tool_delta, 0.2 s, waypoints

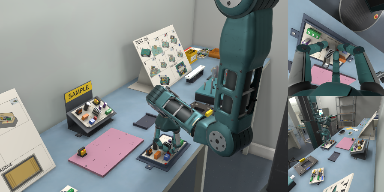R 92 653 900, 4 100 -2, -52 1 -86, 23, tips 0 -34 152, 12 7 150, -11 6 150. Base. Camera 692, 0 44 90, 100 0 0

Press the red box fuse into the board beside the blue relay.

R500500501500500500510t500500500i507504499m493504499 B500500500
